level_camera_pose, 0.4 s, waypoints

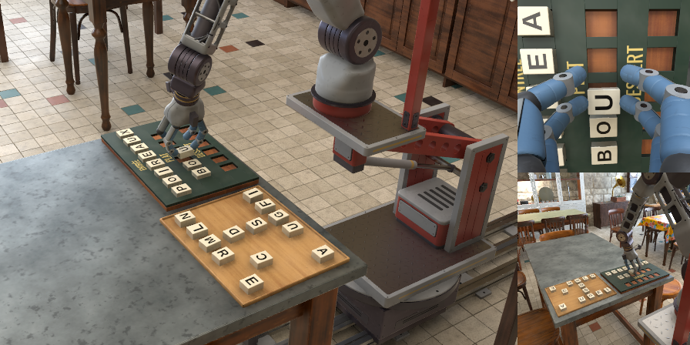R -158 879 1574, -12 95 27, 83 -5 55, 34, tips 18 -25 146, 18 25 147, -18 25 147, -18 -26 147. Base. Camera 936, 2 52 85, 100 -4 0
R460720644488595527583495555034t500500500i500500500m500500500r500500500 B500500500

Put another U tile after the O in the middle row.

R460721644488595527584495554035t500499500i500501499m500497500r500503499
